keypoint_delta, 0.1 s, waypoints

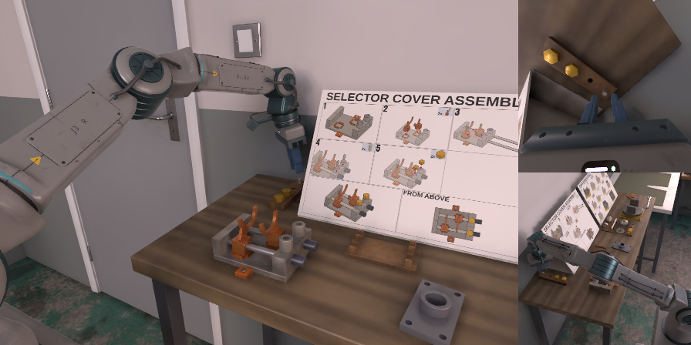R 85 308 850, 20 98 5, -24 0 97, 24. Base. Camera 373, -2 35 94, 100 5 0

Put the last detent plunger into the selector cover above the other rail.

R500510500500500500500500500 B500500500
